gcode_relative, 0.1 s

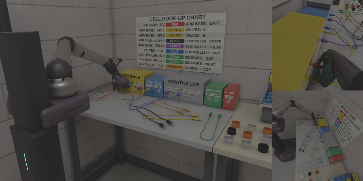R 725 141 45, 48 23 -85, -5 -96 -28, 1, tips 15 35 105, 18 57 108, 6 45 63, -10 43 56, -22 42 51. Base. Camera -545 -827 509, 79 54 -29, 56 -83 -4

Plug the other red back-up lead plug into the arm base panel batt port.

G91 G1 X-1.4 Y-0.4 Z-1.2 A-0.2 B-0.4 C0.5 S0.3
